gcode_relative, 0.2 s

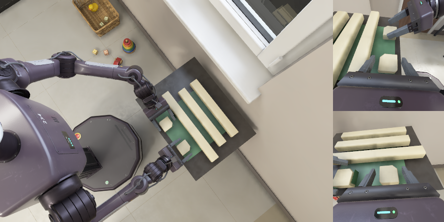R 444 -277 50, 81 2 -59, 3 -100 0, 76. L 443 -133 50, 2 -79 -62, -100 -3 1, 76. Base. Camera 379 -237 1193, 9 13 -99, 82 -57 0

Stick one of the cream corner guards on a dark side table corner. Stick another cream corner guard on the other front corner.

T1 G91 G1 X-0.9 Y-0.2 Z-0.1 A0.0 B0.0 C0.0 S41.0
T2 G91 G1 X-0.5 Y0.4 Z0.0 A0.0 B0.0 C0.0 S41.0
